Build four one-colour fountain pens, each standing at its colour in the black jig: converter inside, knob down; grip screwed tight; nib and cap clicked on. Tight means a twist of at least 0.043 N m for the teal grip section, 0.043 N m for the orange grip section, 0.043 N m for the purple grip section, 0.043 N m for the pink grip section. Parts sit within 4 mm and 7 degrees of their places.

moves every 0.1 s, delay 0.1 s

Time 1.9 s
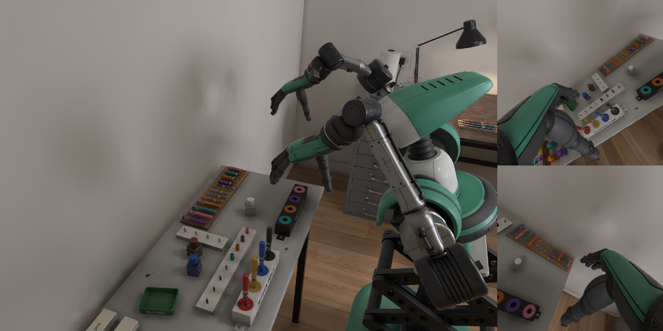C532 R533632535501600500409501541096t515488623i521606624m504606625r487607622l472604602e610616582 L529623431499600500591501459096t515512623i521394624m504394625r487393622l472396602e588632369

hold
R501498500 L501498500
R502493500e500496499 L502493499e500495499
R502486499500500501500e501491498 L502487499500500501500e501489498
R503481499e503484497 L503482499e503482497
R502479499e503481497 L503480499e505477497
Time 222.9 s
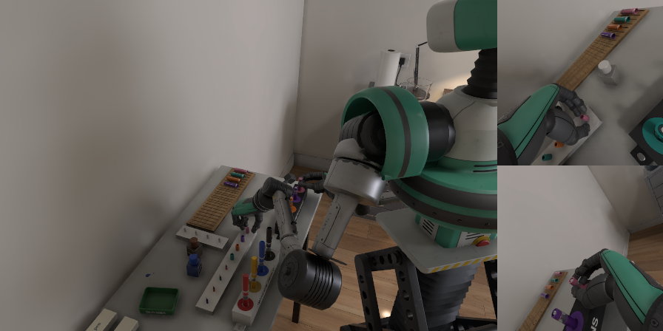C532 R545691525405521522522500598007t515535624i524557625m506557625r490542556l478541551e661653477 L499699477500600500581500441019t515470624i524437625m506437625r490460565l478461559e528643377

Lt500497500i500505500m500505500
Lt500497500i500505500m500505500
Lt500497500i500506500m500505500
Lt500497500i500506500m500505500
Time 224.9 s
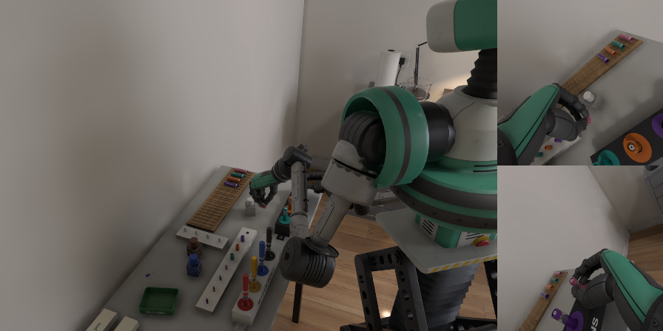C532 R545691525405521522522500598007t515535624i524557625m506557625r490542556l478541551e661653477 L513686497500600500591500458000t515458622i523449624m506449623r490458557l478459551e531655402

L539478541500484500500r500499499e524507566
L540480540500483499500t500503502i501501501m500500502r500502510l501502509
L540484539500481499500t499502502
L537490535500481500500i500501501e548492553
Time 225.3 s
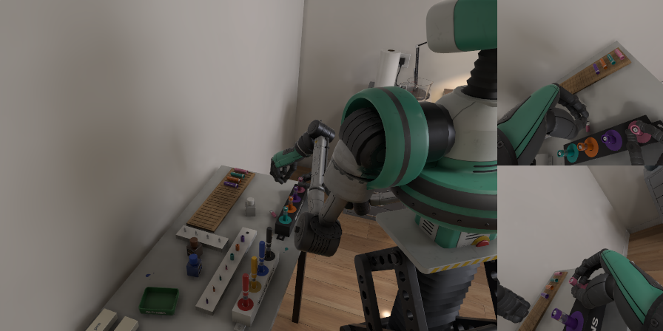C532 R545691525405521522522500597007t515535624i524557625m506557625r490542556l478541551e661653477 L529677514500600500598500480000t516458622i524449625m506449624r490458558l478459553e542659429

L532498529500482500500t500498501e552490541
L522503519500488500500t500498499i499502499m500502499e537491525
Lt501491497i498506498m499505498r500500498l500500498
L500501501500499500500t500495498i499503499m500503499r500500497l501500497
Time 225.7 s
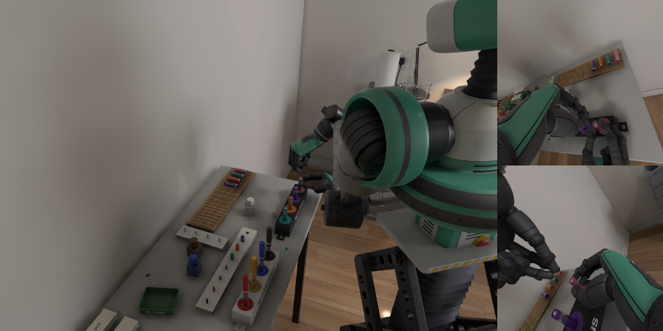C532 R545691525405520522522500597007t515535624i524557625m506557625r490542556l478541551e661653477 L543675526500600500600500504000t515459624i524449626m506449625r490460566l479461560e560655446

Lt500497499r500500497
Lr500500497l500500497
hold
Li500500499
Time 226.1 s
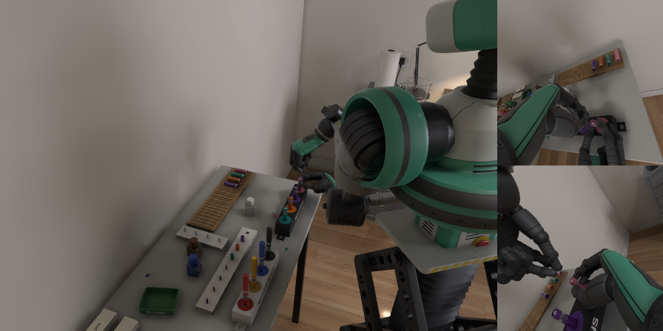C532 R545691525405521522522500598007t515535624i524557625m506557625r490542556l478541551e661653477 L543675526500600500600500505000t515459624i524450625m507450625r490460563l479461557e561655446

Lt500506502i501489503m499503497
Lt500525504i500470504m498512480r500500501
Lt499537502i495455500m499511462r500500502l501500502
Lt500542498i492460496m501503460l500500503
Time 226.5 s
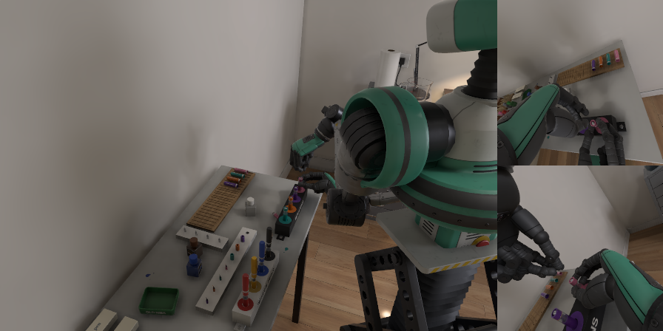C532 R545691525405521522522500598007t515535624i524557625m506557625r490542556l478541551e661653477 L543675526500600500600500505005t515466626i525437629m505455619r490460562l479461555e561655446

Lt500531496i494476496m501495472r500500502l500500504
Lt500519496i495484495m501495487r500500502l500500502
Lr500500502l500500501
Lm500499498
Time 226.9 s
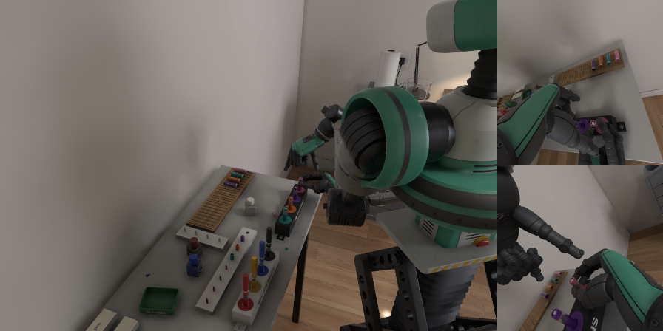C532 R545691525405521522522500598007t515535624i524557625m506557625r490542556l478541551e661653477 L543675526500600500600500505065t515509624i517402626m506457576r490460564l479461559e561655446

hold
Rt502516494i498491496m499493497 L499499500500501500500t500496501i500503500
Rt500503499i500498499m500499499 L496498499500503500500t500491501i500509500
Rt500499500i500501500m500501500 L490497496500507500500t500486501i500509500e482503492
